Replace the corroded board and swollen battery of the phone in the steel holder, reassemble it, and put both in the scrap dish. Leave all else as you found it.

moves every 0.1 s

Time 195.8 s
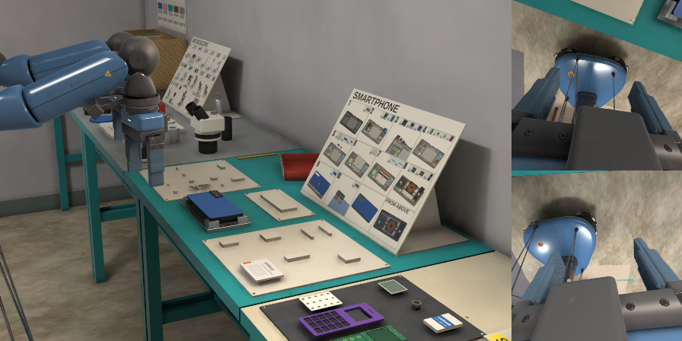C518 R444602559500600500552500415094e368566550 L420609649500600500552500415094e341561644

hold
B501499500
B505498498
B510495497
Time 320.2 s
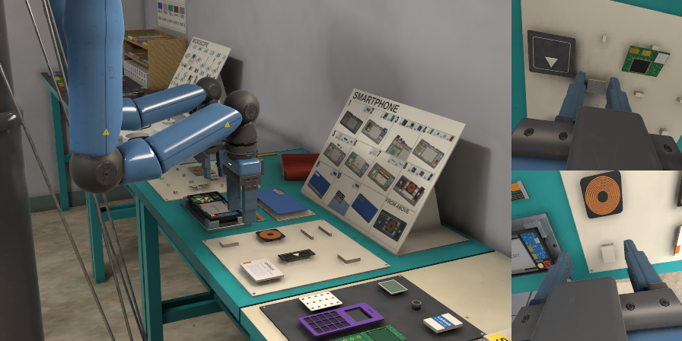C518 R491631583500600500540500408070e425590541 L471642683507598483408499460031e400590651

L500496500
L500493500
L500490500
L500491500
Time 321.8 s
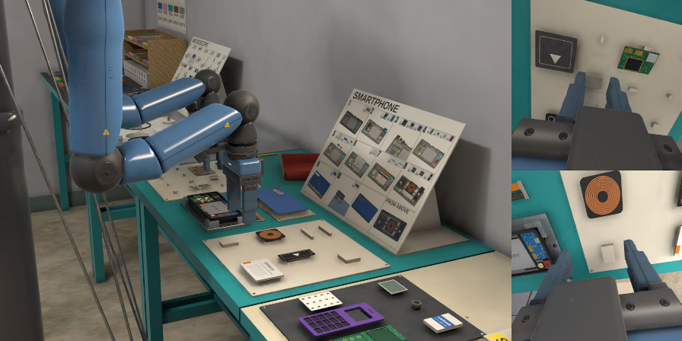C518 R491631583500600500540500408070e425590541 L471637682507598483410499457031e399590650

L498491474502479501500
L498494469503474502500
L497497467503472503500
L497499466502471503500
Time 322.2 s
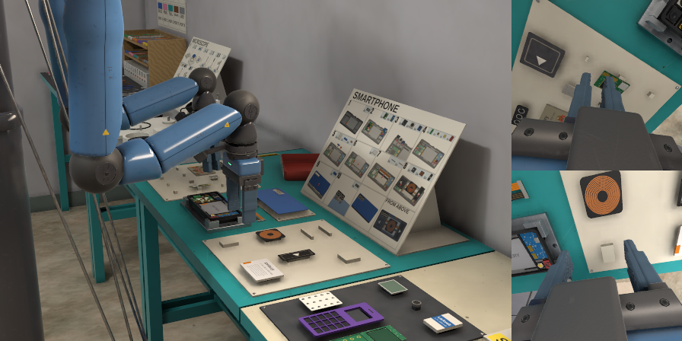C518 R491631583500600500540500408070e425590541 L470634669509599491431499427018e392590645

L497500466502470503500
L496501466502470503500
L496500466501470503500
L496500466500470503500
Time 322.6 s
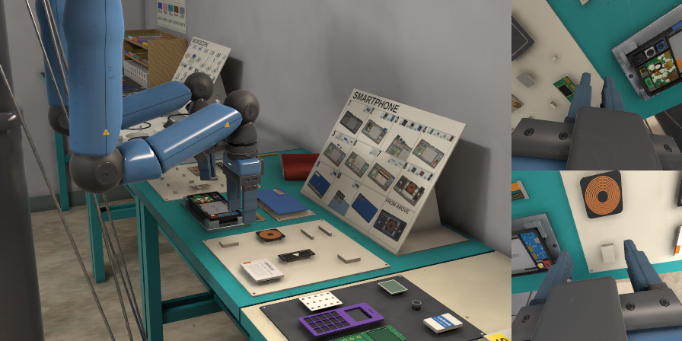C518 R491631583500600500540500408070e425590541 L469634654508600498470500404018e386590644

L496500466500470503500
L496500466500471504500
L496500465499471504500
L496501466499472503500
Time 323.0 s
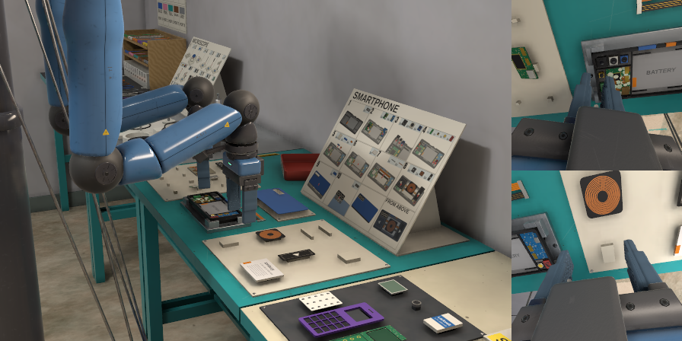C518 R491631583500600500540500408070e425590541 L467634639503600501515500401018e387590645

L497502469499475503500
L498504479499484502500
L499506489499493501500
L499505496499497500500
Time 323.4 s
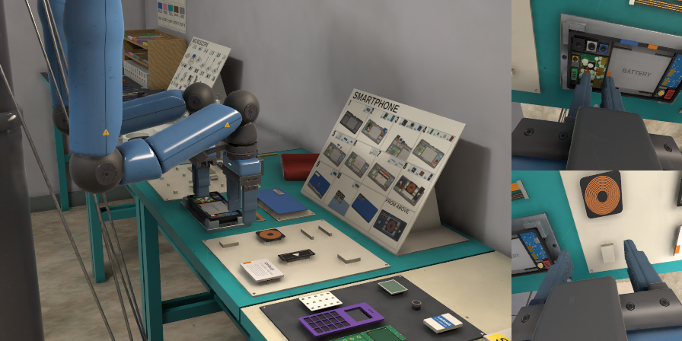C518 R491631583500600500540500408070e425590541 L466636629500600500539500408018e389590645

L500501499499499500500
hold
hold
L500505500
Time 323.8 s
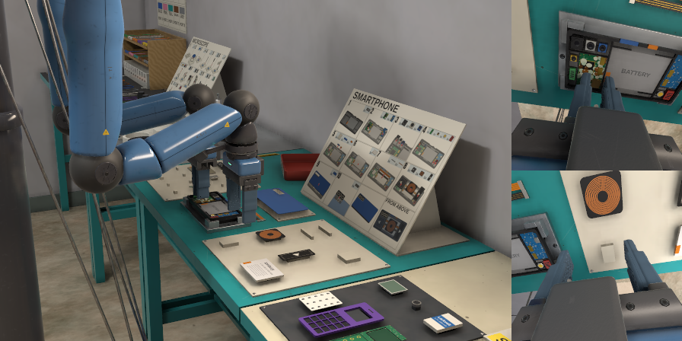C518 R491631583500600500540500408070e425590541 L466636629500600500540500408018e389590645

L499510499
L499508499
R500499500 L500505500
L500502500
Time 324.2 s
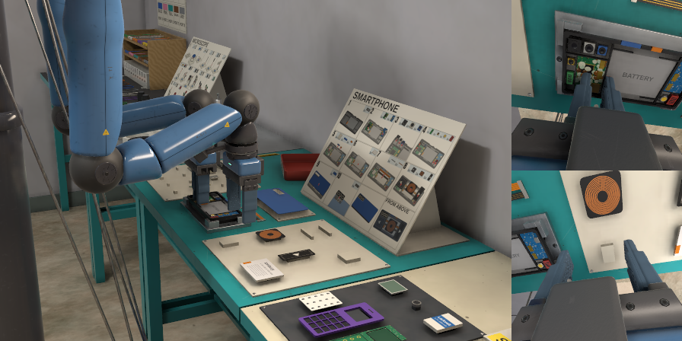C518 R491631583500600500540500408070e425590541 L466639628500600500540500408018e388590645

hold
hold
L499501500500500500497
hold
hold
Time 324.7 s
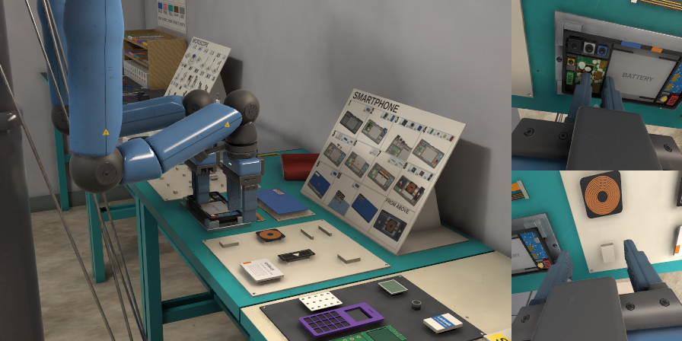C518 R491631583500600500540500408070e426590541 L466640628500600500540499408018e388590645

hold
L500501500500500501497
hold
L500501500500500500497
hold
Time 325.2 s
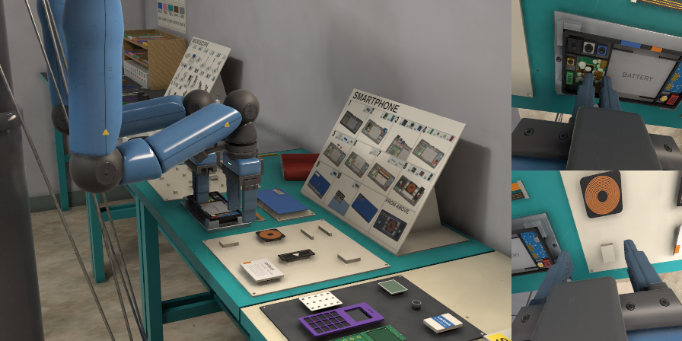C518 R491631583500600500540500408070e426590541 L466639628500600499540499408011e388590645

hold
L499499500
L499497500
L500495500
R500500500 L500493500
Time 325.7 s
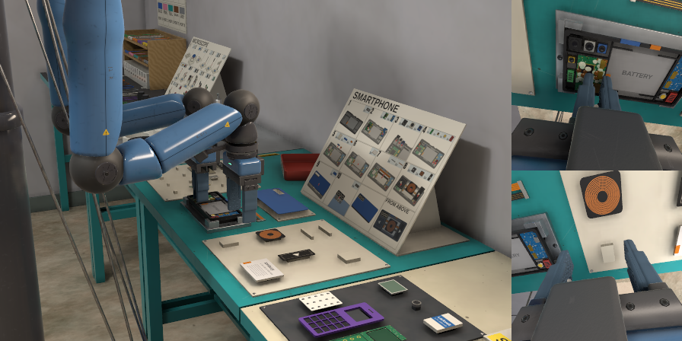C518 R491631583500600500540500408070e426590541 L466638628500600499540499408011e388590645

L500491500
L500492500
hold
hold
hold
